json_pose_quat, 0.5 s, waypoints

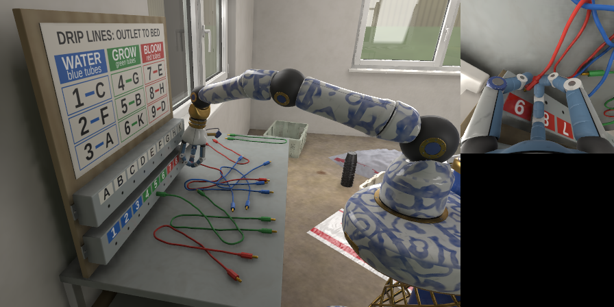R 577 -450 63, 19 -7 -98, 21 98 -3, 7, tips 0 -17 145, 9 6 143, -3 6 141. Base. Camera 608 530 529, -16 -90 -40, -98 18 0
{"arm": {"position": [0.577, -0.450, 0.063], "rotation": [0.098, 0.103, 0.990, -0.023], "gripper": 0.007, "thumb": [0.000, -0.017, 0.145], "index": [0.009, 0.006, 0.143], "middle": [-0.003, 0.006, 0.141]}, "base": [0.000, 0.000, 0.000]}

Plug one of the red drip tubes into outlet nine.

{"arm": {"position": [0.587, -0.452, 0.067], "rotation": [0.166, 0.103, 0.980, -0.042], "gripper": 0.005, "thumb": [0.000, 0.004, 0.134], "index": [-0.013, -0.007, 0.127], "middle": [0.012, -0.007, 0.129]}}
